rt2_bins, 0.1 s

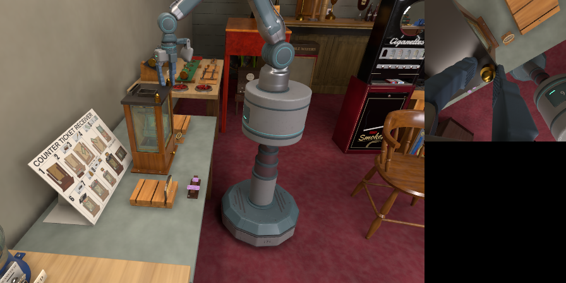R 547 118 362, 0 0 -100, -85 -53 0, 33. Base. Camera 432 1265 743, -6 -85 -52, -100 6 2

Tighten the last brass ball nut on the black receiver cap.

0 128 128 128 128 128 128 255 128 128 128
